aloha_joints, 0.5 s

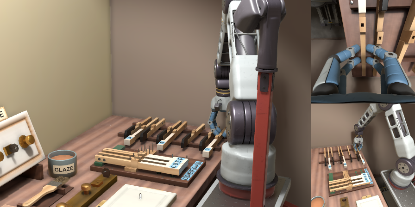R joints 67 35 110 0 35 -67, 505 -483 37, 0 0 -100, 100 1 0, 13, tips 19 -15 146, 18 14 147, -18 15 147, -18 -15 147. Torso joints 370. Camera 11 1376 708, 37 -89 -28, -92 -39 1
[1.164, 0.615, 1.915, 0.004, 0.611, -1.175, 0.10, 0.019, -0.015, 0.146, 0.018, 0.014, 0.147, -0.018, 0.015, 0.147, -0.018, -0.015, 0.147, 0.370]

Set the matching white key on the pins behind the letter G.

[1.164, 0.617, 1.914, 0.004, 0.611, -1.175, 0.00, 0.019, -0.010, 0.147, 0.018, 0.008, 0.147, -0.018, 0.010, 0.147, -0.018, -0.009, 0.147, 0.370]
